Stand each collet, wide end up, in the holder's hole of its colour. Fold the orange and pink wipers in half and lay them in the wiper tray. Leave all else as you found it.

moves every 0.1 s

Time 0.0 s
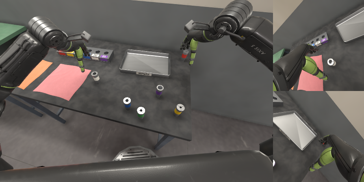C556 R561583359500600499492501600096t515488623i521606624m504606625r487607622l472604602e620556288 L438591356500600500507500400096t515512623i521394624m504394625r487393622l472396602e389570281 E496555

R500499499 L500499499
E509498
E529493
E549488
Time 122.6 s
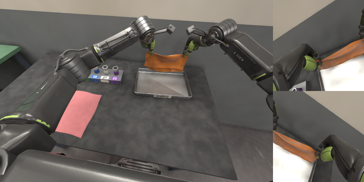C553 R568590385484598512508489599000t516538624i517553625m507545564r490543557l478541552e607561286 L522590388518598509493511401000t515462624i517447625m506455564r490457557l478459552e446563322 E510552

hold
hold
hold
hold
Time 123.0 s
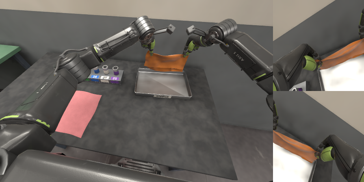C553 R568590385484598512508489599000t516538624i517553625m507545564r490543557l478541552e607561286 L522590388518598509493511401000t515462624i517447625m506455564r490457557l478459552e446563322 E510552

hold
hold
hold
R496510503 L497510504500501500500
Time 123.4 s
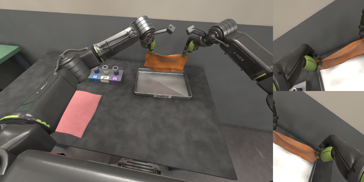C553 R568590385484598512508489599000t516538624i517553625m507545564r490543557l478541552e607561286 L522590388518598509493511401000t515462624i517447625m506455564r490457557l478459552e446563322 E510552

R494523508500501500500 L494523510
R492531508500502500500 L492531510500501500500
R492532503 L492532505
R494529490 L494529492500501500500
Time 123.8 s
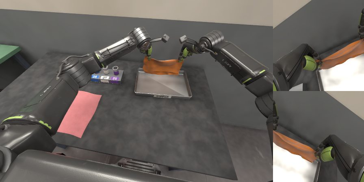C553 R566603387484598512510490599000t516538624i517553625m507545564r490543557l478541552e604566288 L520602392518598509491510401000t515462624i517447625m506455564r490457557l478459552e445569320 E510552

R496524479 L496524480
R498521473 L497522474
R497522472 L497522473e487514494
R496522473 L497522473e487513494
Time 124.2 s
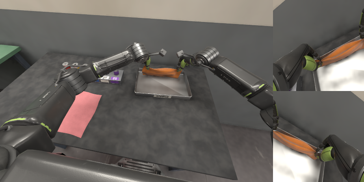C552 R565613378484598513510489599000t516538624i517553625m507545564r490543557l478541552e610572281 L519613382518598509490511401000t515462624i517447625m506455564r490457557l478459552e439577318 E510552

R496522474 L497522474500500500500
R497522474 L497522474
R497521474 L497521474
R497519476 L497520476
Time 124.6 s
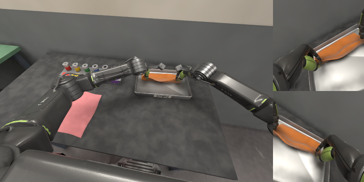C552 R564623366484598512510489599000t516538624i517554625m507545564r490543557l478541552e615577273 L518623371518598509491511401000t515462624i517447625m506455564r490457557l478459552e434583315 E510552

R497516479 L498516480
R498509487 L498509488
hold
R499499500
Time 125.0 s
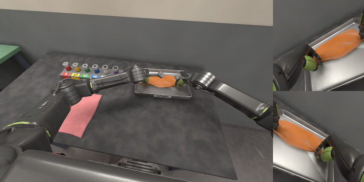C552 R563628361484598512510489599000t516538624i517554625m507545564r490543557l478541552e617579270 L517628365518598509491511401000t515462624i517447625m506455564r490457557l478459552e432587313 E510552

hold
hold
hold
R499498498t500505498i500496498m500500501r500500501l500500501 L499499498t500496499i500503499m500501501r500501501l500500501
R499499497t500498500i500504500m500500502r500499502 L499499497t500503500i499496501m500500502r500501502
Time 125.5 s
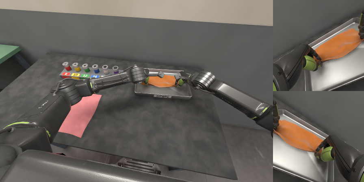C552 R563628361484598512510489599000t515538624i517554625m507545564r490543557l478541552e617579270 L517628365518598509490510401000t515462624i517447625m506455565r490457557l478459552e432587313 E510552

R499499495t500490500i499512500m500499507r500498506l501498505 L499499495t500510501i499487501m500501507r500501503l501502505
R499498492t500487500i499515500m500499505r500499504l501498507 L499498492t500513501i499485501m500501504r500502507l500501504
R498493487 L498494487i499488500m500500503
R497486483m500500502r500500502 L498487483m500500502r500501505l500500502e495495501
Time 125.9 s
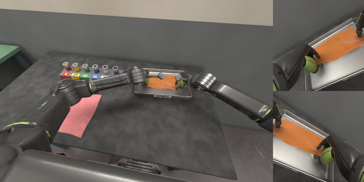C552 R563627357484598512510489599013t515527624i516567625m507544570r490541562l479539558e618579268 L517627362518598509490511401014t515473625i516433626m506456570r490460564l478460556e431587312 E510552

R498473487 L498473487e497488505
R497460494t500497500i500503500m500500502r500500502 L497461493t500503499i500497500m500500502l500500502e498483507
R489457495499501500500m499500502r500500502 L489457496m500500502l500500502e491481506
R477461493t500495500i500504500m499500502r500500502 L478460495500501500500t500504500i500496500m500500502e481481503
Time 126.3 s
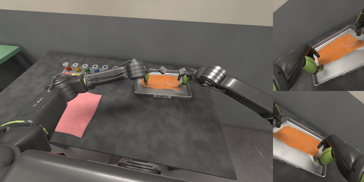C552 R561613354484598512511489599019t515524624i515571625m507544572r490541564l479539559e620573269 L515613358518598509491511401019t515477624i515429625m507456572r490460566l478460559e428581315 E510552

R462474489499502500500m500500502 L464474493499502500500
R453487487499503500500t500493500i500506500m500500502r500499501 L453487491498503500500t500506500i500494500m500500501
R449494486498503500500 L448494490498503500500t500506500
R448495486498502500500t500494500i500506500 L448495491498503501500i500495500
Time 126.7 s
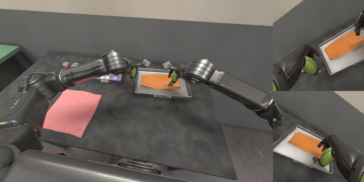C552 R542605348484598511515491599028t515517624i515577625m506543574r490540566l479539559e612573279 L497605355519598507487509401027t515482624i515424625m507456574r490460566l478461559e411576309 E510552

R449495486499502500500 L450495491498503501500t500505500i500496500e454486473
R452495486499503501500 L452495491499503500500t500503500
R460496488 L460496492499502500500
R470497491499501500500 L470497493499502501500
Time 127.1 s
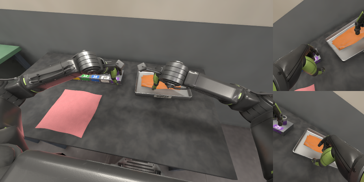C552 R522604343484598510518493598033t515514624i515580625m506543574r490540566l479539559e598575291 L476604351518598504483507402033t515486624i515420625m507456574r490460566l478461559e393571296 E510552

R485498494499501500500 L485497496
hold
R502499499 L502499499499500500500
hold
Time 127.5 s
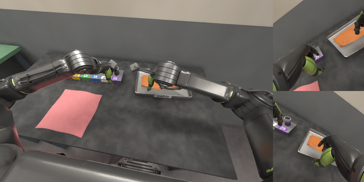C552 R518603341484598509519494598033t515514624i515580625m506543574r490540566l479539559e594575293 L472603350518598503482506402033t515486624i515420625m507456574r490460566l478461559e390569293 E510552

hold
hold
B498505500
L501499499 B493513500
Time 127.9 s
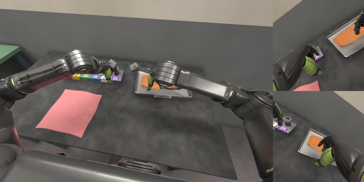C552 R517603341484598509519494598033t515514624i515580625m506543574r490540566l479539559e593574293 L472603350518598503482506402033t515486624i515420625m507456574r490460566l478461559e389569293 E510552

B488523500
B483532500
B479540500
B476547500
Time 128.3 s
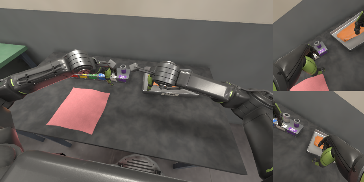C553 R517603341484598509519494598033t515514624i515580625m506543574r490540566l479539559e592574293 L471603350518598503482506402033t515486624i515420625m507456574r490460566l478461559e388569292 E510552

B474552499
B472555499
B470557500
B470558500
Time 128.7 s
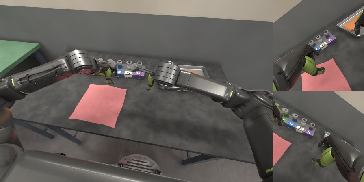C552 R518603341484598509519494598033t515514624i515580625m506543574r490540566l479539559e594574293 L472604350518598503482506402033t515486624i515420625m507456574r490460566l478461559e389569293 E510552

B470558500
B471555500
B474551500
B477546500
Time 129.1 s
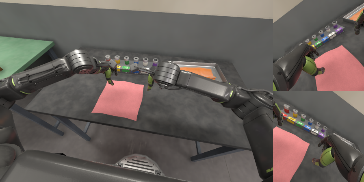C552 R518603342484598509519494598033t515514624i515580625m506543574r490540566l479539559e595575293 L473603350518598503482506402033t515487624i515420625m507456574r490460566l478461559e391569294 E510552

B480539499
B484531499
B488522500
B493513500
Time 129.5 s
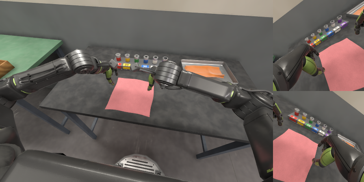C552 R519603342484598509519494598033t515514624i515580625m506543574r490540566l479539559e596575293 L473604350518598503482506402033t515487624i515420625m507456574r490460566l478461559e392569294 E510552

hold
hold
hold
hold
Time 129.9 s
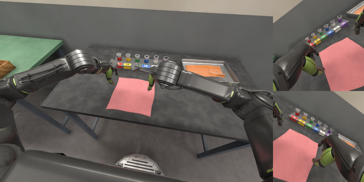C552 R518603341484598509519494598033t515514624i515580625m506543574r490540566l479539559e594575292 L472604350518598503482506402033t515486624i515420625m507456574r490460566l478461559e390569293 E510552

hold
hold
hold
hold
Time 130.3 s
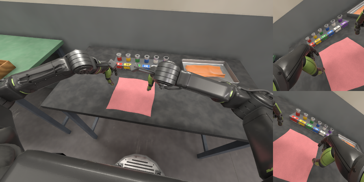C552 R518603341484598509519494598033t515514624i515580625m506543574r490540566l479539559e594574293 L472603350518598503482506402033t515487624i515420625m507456574r490460566l478461559e390569293 E510552

hold
hold
R501509498 L501509498
R501521497 L502521497
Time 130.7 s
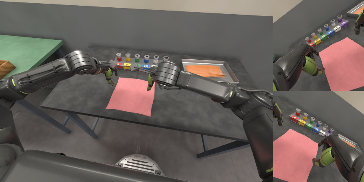C552 R518605341484598509519494598033t515514624i515580625m506543574r490540566l479539559e594575293 L472605350518598503482506402033t515486624i515420625m507456574r490460566l478461559e389570293 E510552

R503533498 L503532497
R504539498 L504538498
R503537497 L503537498
R502531498 L502531498
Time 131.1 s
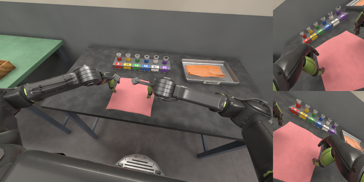C552 R519621341484598509519494598033t515514624i515580625m506543574r490540566l479539559e595582289 L473621349518598502482506402033t515487624i515420625m507456574r490460566l478461559e390576291 E510552

R501526499 L501526498
R501522499 L500521498
R501515499 L500515499
R501510498 L501510499
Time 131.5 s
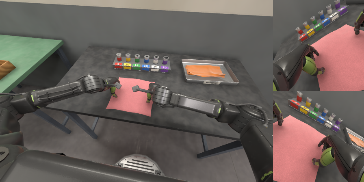C552 R519631340484598509519494598033t515514624i515580625m506543574r490540566l479539559e595587286 L473631349518598502482506402033t515487624i515420625m507456574r490460566l478461559e391581289 E510552

R501504499
Rt500499501
L501502499
Lt501501500
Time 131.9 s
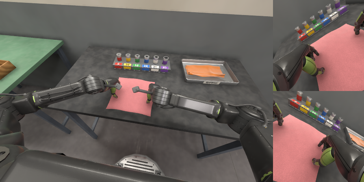C552 R519632341484598509519494598033t515514624i515580625m506543574r490540566l479539559e595587287 L473632349518598503482506402033t514487624i515420625m507456574r490460566l478461559e391581290 E510552

hold
R501502500 L501502500
R501503501 L501502501t502500500
R501503502t500499500 L501502502
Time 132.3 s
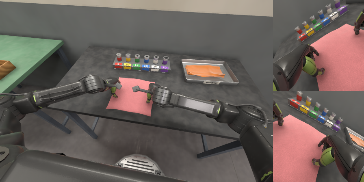C552 R519632342484598509519494598034t515512625i515580625m506543574r490540566l479539559e595587287 L474632350518598502482506402035t514488624i515420625m507456574r490460566l478461559e392581290 E510552

R502503502 L501502502t502499501
R502503503 L501501503
R502503503 L502502503t503496501
R502502503t500504500 L502502503
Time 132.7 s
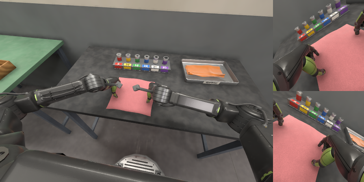C552 R519632343484598509519495598038t515509625i515580625m506543574r490540566l479539559e595587287 L474632352518598502482505402039t514492625i515420625m507456574r490460566l478461559e392581291 E510552

R502502504 L502502503501500500500t503492500
R502502505t500507500 L502502504t503491500
R502502505t500509500 L502502505t503489500
R502502506t500511500e499504498 L502502507t502488499
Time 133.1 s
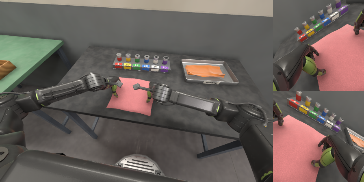C552 R519632345484598509519495598039t515508625i515580625m506543574r490540566l479539559e595586288 L474632353518598502481505402040t516493625i515420625m507456574r490460566l478461559e393581292 E510552

R503502507t500512499 L503502507t502487499
R503502507t500511499 L503502507t501487499
R503502508t500512499 L502501507t500489499
R503502508 L502501508t500489499
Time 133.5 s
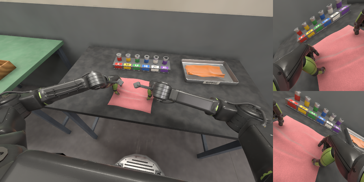C552 R520632347484598508519495598034t516513624i515580625m506543574r490540566l479539559e594587288 L475632356518598502481505402032t517485624i515420625m507456574r490460566l478461559e394582293 E510552

R503502508t500509500i500495501 L502501509t499497500i500505500e502498504
R503502507t499506500 L501501507t499491499i501510499m500500499r500500499l501500500
R502502506t500505500i500496500 L501501506501500500500t500480497i502520497m500500497r500500497l501500498
R502502505502500499500t500520497i501484497m500500497r500501498l500500498 L501501504502500500500t501467492i503529492
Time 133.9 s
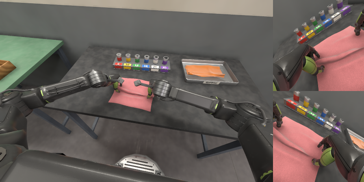C552 R520632350484598509519495598032t515512624i516575625m506543574r490540566l479539559e594586288 L475632359518598503481506402014t517474623i517435624m507456572r490460564l479460558e395581295 E510552

Rt501528495i502479495r500500497 L501500503t501466489i503528490m500500497r500500497l501500497
R502502502503500500500t502538490i503472490m500500497r500500497l500500497 L501499501502500499500t502475491i503522491m500500497r500500497
R501500501503500500500t502530490i503476491m500500497r500500497 L501498500502500499500t498509504i498491504m500500503r500500503l500500502
R501497499503500499500t502522491i503481492m500500497r500500497l501501498 L500497499502500500500t500495499i501505499m500500502r500500501l500500501
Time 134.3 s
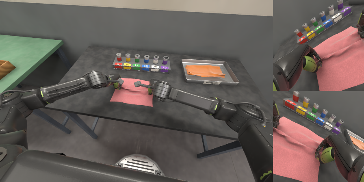C552 R521633350485598512519491598000t516540620i517553620m506543570r490540562l479540556e594587287 L475633359519598505481509402000t516462621i517444622m507457571r490460564l479461558e395582293 E510552

Rt503522490i504480491m500500497r500500497l501501498 L500497499503500500500t502480491i504520491m500500499r500499499l500500499
R501498499502500500500t503524489i504478489m500500497r500500497l501501498 L501498500t503472486i505527486r500500497
R501498500t503525488i504477488m500500497l500500498 L501498501t503474487m500500497r500500497l501500498
Rt504525487i505478488m500500497r500501497l500500498 Lt503473486i505525486m500500497r500500497l501499498
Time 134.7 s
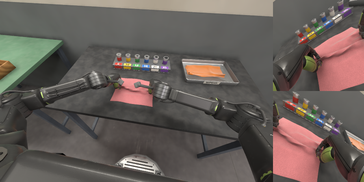C552 R521632351485598514519489598000t514543620i518550621m506544566r490540559l479540554e594587287 L475632359519598507482511402000t516460621i517447622m507456569r490460561l479460556e395582293 E510552

R500498500t505525488i504478488m500500497l500500498 L501498500t503472486i505527485m500500497l500499498
Rt506525487i504477487 L500498499t503471485m500500497r500500497l500500498
Rt506526486i505476486m500501498r499501499l500501499 Lt503471485i506528484m500500497r500499497l500500498
Rt503494504i499506504m500500510r500499509l500498507 Lt503471486m500500497l500499498
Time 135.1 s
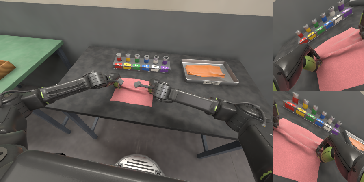C552 R521632351485598514519489598000t511544620i518550622m506544564r490541557l479541552e594587287 L475632359519598507482511402000t516459622i517446624m507456565r490459558l479460553e395582293 E510552

Rt504504500i499500500m500500509r500499508l500498507 Lt502474488i505526486l500499498
Rt505517494i502487494m500500505r500500504l500499503 Lt502478490i505524488m500499498r499499499
Rt505523491i504481491m500500497r500500497l501501498 L501499499t502482492i504522490l500499499
Rt504520492i503483492m500500497r500500497 Lr499499499
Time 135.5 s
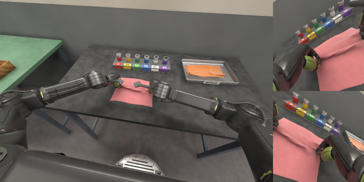C552 R521632351485598514519489598000t512544622i517552624m506544570r490540562l479540556e594587287 L475632360519598507482511402000t516458622i517446625m507455563r490458556l478458551e395582293 E510552

Rm500500497r500500497l501501498 Lt502481492r500498499
Ri504482491m500500497r500500497l500500498
Rm500500497l500500498
Ri502482491m500500497r500501497l500500498
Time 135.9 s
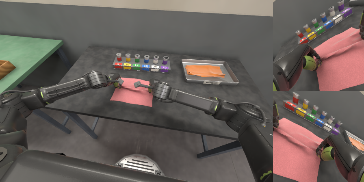C552 R521632351485598514519489598000t511545622i517552624m506544566r490540559l479540553e594587287 L475632360519598507481511402000t516458623i517446625m507455563r490457556l478458551e395582293 E510552

Rt505512495i502489495m500500497l500501498 Lt500488495i502516493
Rt505508497i501492497 Lt500492497i501512495
Rt505504499i500496499m500501498r499501499l500501499 Lt500495498i501509497
Rt504502499i500498499l500501499 Lt500497499i501506498
Rt503501500i500499500m500501500r499501500 Lt500498500i501505499m500500501r500501501
Rt503501500i499500500m500500502r500501501l500500501 Lt500498500m500500502r500501502l501501501
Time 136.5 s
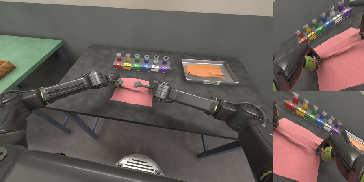C552 R521632351485598514519489598000t513543623i517553624m506545563r490542557l478542551e594587287 L475632360519598507481511402000t516460623i516445625m507455563r490457556l478458551e395582293 E510552

Rt503500500i500501500m500499504r500500502l501499502 Lt500498500i501504499m500501503l501501502
Ri500501500m500499504r500499503l501499503 Lr500501502
Rt502500500i500501500m500499504r500499503l501499503 Lt499499500i500503499m500501503r500501502l500501502
Ri500501501m500500503r500499503l500499503 Lm500500503r500501503l500501502
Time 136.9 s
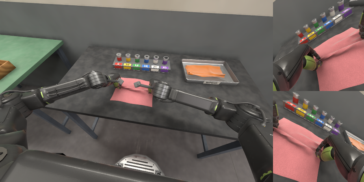C552 R521632351485598514519489598000t514541623i517554624m507544568r490541560l479540554e594587287 L475632360519598507481511402000t516460624i517446625m507456566r490458558l479459553e395582293 E510552

Rt502501500i500499500 Lt499500500i500502499m499500503l500501503
R501497499t501500500i499501500m500500502r500500502 Lm499500503r500500503
R501494499t501495501i499504501m500500502r500500502l500500502 Li500501500m500500503l501500502
R501491500497500501500t501485501i499514501m500499504r500499503 Lr500501502l501500502
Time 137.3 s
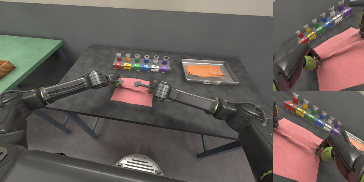C552 R521631351485598514519489598000t515540624i516555625m507544570r490541563l478540556e594586287 L475632360519598507481511402000t515461624i516446625m506456570r490459562l478460556e395582293 E510552

R500490500493500502500t500492501i499506501r500499503 Lm500500502r500501502
R500488500494500501500t500484500i499515500m500500502r500500502l500500502
R501488499t500489500i499511500m500501501r500500502
R501492499t500490500r500500501 Lm500500501r500500501l500501501
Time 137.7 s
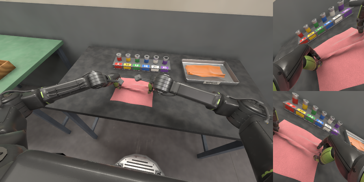C552 R521627351484598507519497598018t515524624i515570626m507543574r490540566l478540559e594583289 L475632360519598507481511402000t515461624i516446626m506456572r490460564l479460557e395582293 E510552

Rl501499501
hold
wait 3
R501499498 Lt501500500
R502499498
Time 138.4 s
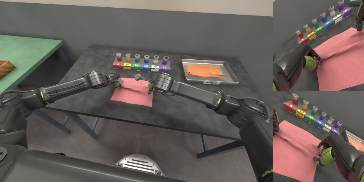C552 R521626351484598507519496598025t515520625i515574626m507544574r490540566l479539560e594583289 L475632360519598507481511402000t515461624i516446626m506456572r490460564l479461558e395582293 E510552

R502499499
hold
hold
R500503500499500500500t500503500i500498500 Lm500500501
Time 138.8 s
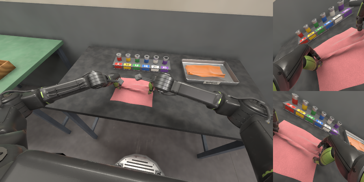C552 R521626351484598507519497598024t515520625i515574626m507544574r490540566l479539560e594583289 L475632360519598507481511402000t515462624i516446626m506456572r490460564l479461558e395582293 E510552

R501508500t500502500
R501510499499500501500
R501509499
R501508499500500500500 Lt499500500
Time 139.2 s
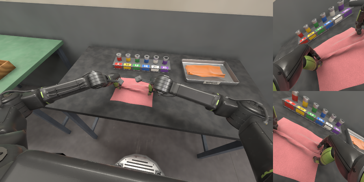C552 R521631351483598505519498598022t515522625i515573626m507544574r490540566l479539560e594584289 L475632360519598507481511402000t515462624i516446626m506456573r490460564l479461558e395582293 E510552

R501505499t500504500i500495500
R501502499t501509498i501490498m500500499r500500499l500500499
R501500500t500504500i500494500m499500500r500501500l500501500
Rt500504500i500495500
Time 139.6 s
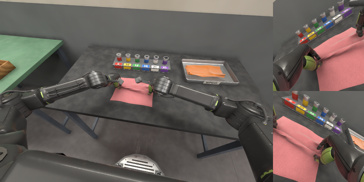C552 R521632351483598505519498598012t515527624i515565625m506544574r490540566l479539559e594585288 L475632360519598507481511402000t515462624i516446626m506456573r490460564l479461558e395582293 E510552

R501499500m500500501
R501499501t500503500i500495500
Rt500509500i501495500l500499500
R501498500t500504500i501495500r500499500
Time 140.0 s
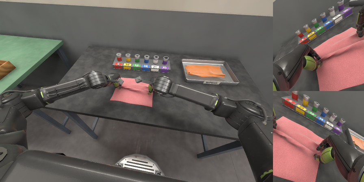C552 R521632352483598505519498598005t515533624i516561626m506544574r490541566l479539560e593585289 L475632360519598507481511402000t515462624i516446626m506456573r490460564l479461558e395582293 E510552

Rt500504500i501495500
R501499500t500502499i500497499
Rt501516495i502484494m500500498r500500498l501501498
Rt503528488i505474487m500500497r500500497
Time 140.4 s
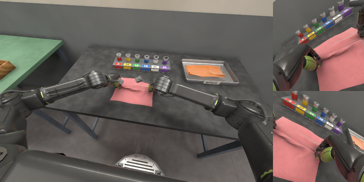C552 R521632352483598505519498598000t516538623i517553624m506544573r490540565l479539559e593585289 L475632360519598507481511402000t515462624i516446626m506456573r490460564l479461558e395582293 E510552

Rt503529487i505474486m500500497r500500497l501500497
Rt503526488i505476487m500500497r500500497l501500497
Rt503521491i504480491m500500497r500500497 Lt500498499i500502499
Rt502517493i503484493m500500497r500500497l500500498 L500498499t501493498i501506498m500500498r500499499l500499499
